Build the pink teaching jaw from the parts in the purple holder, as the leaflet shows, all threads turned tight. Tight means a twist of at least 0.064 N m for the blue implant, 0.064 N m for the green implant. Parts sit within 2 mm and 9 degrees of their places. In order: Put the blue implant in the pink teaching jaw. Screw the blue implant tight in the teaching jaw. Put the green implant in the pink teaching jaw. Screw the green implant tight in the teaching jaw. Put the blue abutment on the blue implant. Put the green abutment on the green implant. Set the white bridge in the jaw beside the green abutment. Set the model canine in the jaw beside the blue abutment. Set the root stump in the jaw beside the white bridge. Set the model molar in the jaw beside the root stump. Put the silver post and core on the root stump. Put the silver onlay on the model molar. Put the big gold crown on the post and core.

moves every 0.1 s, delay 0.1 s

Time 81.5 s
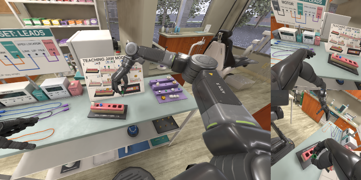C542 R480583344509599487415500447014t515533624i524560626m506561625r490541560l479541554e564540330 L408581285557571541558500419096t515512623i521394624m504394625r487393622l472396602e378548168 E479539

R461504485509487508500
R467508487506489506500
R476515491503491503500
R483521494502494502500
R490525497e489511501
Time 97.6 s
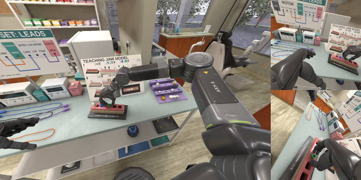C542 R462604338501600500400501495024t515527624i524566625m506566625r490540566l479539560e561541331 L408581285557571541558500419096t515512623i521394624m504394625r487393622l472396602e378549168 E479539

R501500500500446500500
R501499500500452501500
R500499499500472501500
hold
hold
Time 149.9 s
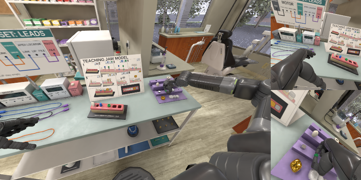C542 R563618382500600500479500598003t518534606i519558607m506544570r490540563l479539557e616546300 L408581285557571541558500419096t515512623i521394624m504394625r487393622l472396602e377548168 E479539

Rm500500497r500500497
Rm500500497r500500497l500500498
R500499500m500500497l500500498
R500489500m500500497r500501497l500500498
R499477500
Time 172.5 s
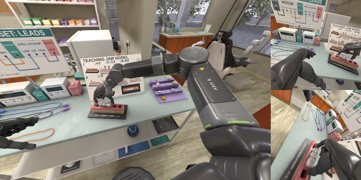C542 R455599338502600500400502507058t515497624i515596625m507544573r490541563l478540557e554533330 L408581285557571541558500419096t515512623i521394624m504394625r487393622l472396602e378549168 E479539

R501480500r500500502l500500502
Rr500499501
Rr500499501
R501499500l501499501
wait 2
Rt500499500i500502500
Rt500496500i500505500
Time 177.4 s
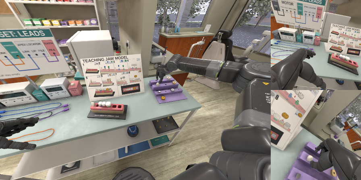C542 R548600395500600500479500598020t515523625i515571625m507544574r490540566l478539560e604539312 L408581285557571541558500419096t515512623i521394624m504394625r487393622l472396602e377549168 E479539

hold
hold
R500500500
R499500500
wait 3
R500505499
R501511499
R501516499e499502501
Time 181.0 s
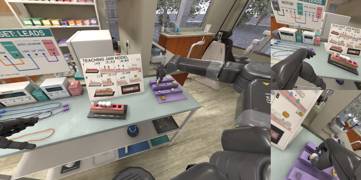C542 R547598394499600500479500598010t515529624i515562625m507544564r491541557l479540552e604539312 L408581285557571541558500419096t515512623i521394624m504394625r487393622l472396602e377549168 E479539

R479454486499502503500e497481498
R468466478498502508500m500501499r500501499l500501499
R459478472497503513500
R454490468497504517500
R453497466497504519500
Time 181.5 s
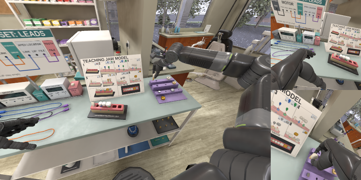C542 R533582385487599498483500598010t515529624i515562625m507545563r490542556l478541551e604533311 L408581285557571541558500419096t515512623i521394624m504394625r487393622l472396602e377549168 E479539

R453500466497504520500e502503499
R451500467497503521500e500504501
R450501468497503520500e496502504
R449501468497504518500
R448501469498504512500
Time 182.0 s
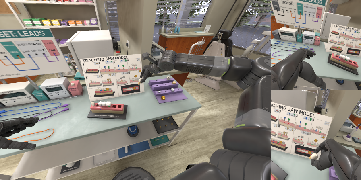C542 R509581369456590495489500599010t515529624i515562625m507545563r490542556l478541551e604534311 L408581285557571541558500419096t515512623i521394624m504394625r487393622l472396602e377549168 E479539

R446500471499504504500
R444499472500504495500e449479527
R442498473501504487500e432470528
R441497474501504482500e418467524
R441498476501504480500e410469516
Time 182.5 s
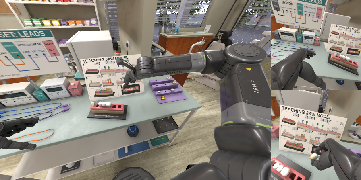C542 R482582355459591498496500600010t515529624i515562625m507545563r490542556l478541551e585528321 L408581285557571541558500419096t515512623i521394624m504394625r487393622l472396602e377549168 E479539

R440498476500504480500e405472506
R441498477500504480500e404479497
R444499478500504481500e410487489
R448501478500503483500
R459507482500502489500
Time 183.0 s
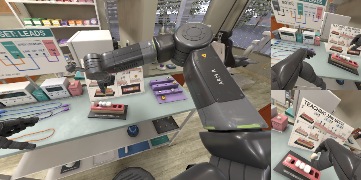C542 R456582344491600500502500600010t515529624i515562625m507545563r490542556l478541551e542517323 L408581285557571541558500419096t515512623i521394624m504394625r487393622l472396602e378549168 E479539

R470513486500502494500
R482519492
R489524495500501499500
R494525498
R497522499
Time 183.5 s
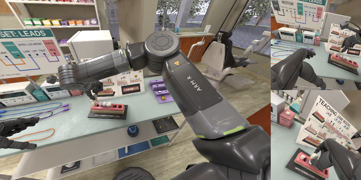C542 R444590339500600500505500600010t515529624i515562625m507545563r490542556l478541551e521521319 L408581285557571541558500419096t515512623i521394624m504394625r487393622l472396602e378549168 E479539

R500513500
hold
hold
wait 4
R502499500
hold
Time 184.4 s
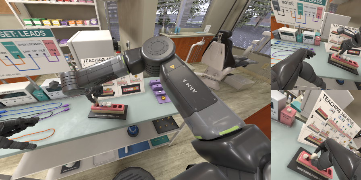C542 R443595339499600500505500600010t515529624i515562625m507545563r490542556l478541551e519524320 L408581285557571541558500419096t515512623i521394624m504394625r487393622l472396602e378549168 E479539

hold
hold
R501501501497501500500
R500503501494501501500
R501507501495501501500
R501510501
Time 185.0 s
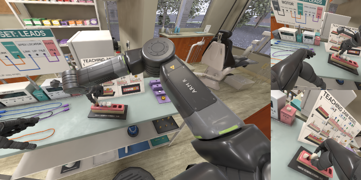C542 R443596339499600495506505600010t515529624i515562625m507545563r490542556l478541551e519525321 L408581285557571541558500419096t515512623i521394624m504394625r487393622l472396602e378549168 E479539

R501513500
R501514500
R501514500
R501513500500500500500
R501512500
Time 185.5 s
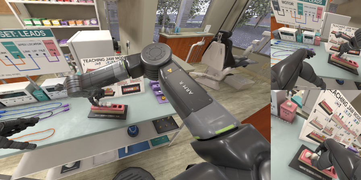C542 R443602339499600495506505600010t515529624i515562625m507545563r490542556l478541551e519529322 L408581285557571541558500419096t515512623i521394624m504394625r487393622l472396602e378549168 E479539

R501511500
R501506500
hold
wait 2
Rt501509498i501493498
Rt500501500i500500501
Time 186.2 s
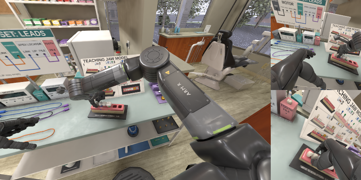C542 R443606339499600495507505600010t515529624i515562625m507545563r490542556l478541551e518532322 L408581285557571541558500419096t515512623i521394624m504394625r487393622l472396602e378549168 E479539

Rt500499500i500501500
Rt500499500i500502500
Rt500499500i500503500
Rt500498499i500504500
Ri500505500
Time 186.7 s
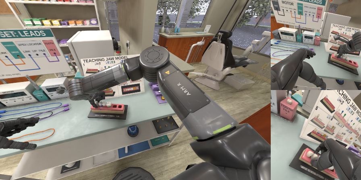C542 R443606339499600495506505600013t515526625i515563625m507545562r490542556l478541551e518532322 L408581285557571541558500419096t515512623i521394624m504394625r487393622l472396602e378549168 E479539

hold
Ri499505501
hold
R502494501
R502483501i500505501
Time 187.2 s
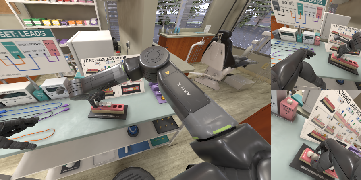C542 R443606339499600495506505600016t515525624i515565624m507545562r490542556l478541551e518532322 L408581285557571541558500419096t515512623i521394624m504394625r487393622l472396602e378549168 E479539

R505468502t500496501i500507501m500499505r500500503l500500503
R510458504i500504500m500498507r500499504l500499503
R523462509500499504500m499499508r500498507l501498506e532478505
R538476516501498511500m499500506l500499504e555483512
R549491520501498517500m499500505r500499504l500500503
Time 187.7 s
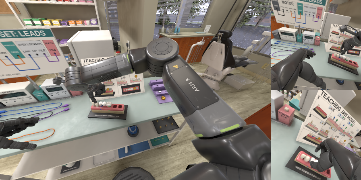C542 R447592341497600495506505600022t515521625i515573625m507543569r490541560l478540554e525525323 L408581285558571541558500419096t515512623i521394624m504394625r487393622l472396602e378549168 E479539

R551498521501499520500m500500502r500500502l500500502
R548500519501499521500m500500502r500500502l501499502
R545501518501499522500r500500502l500500502e577519502
R544501518500498522500l500500501e578522495
R544501518500498522500l500500501e575525488
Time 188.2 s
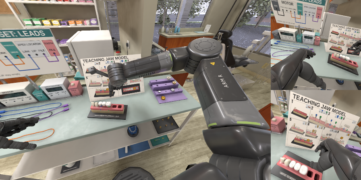C542 R468590350466594497502504600023t515521625i515573625m506543573r490540565l479539559e561527328 L408581285557571541558500419096t515512623i521394624m504394625r487393622l472396602e377549168 E479539

R545501519500499522500e572529482
R545502518500499522500e568529476
R547502519500498520500
R551502521500498519500
R554501524500498515500
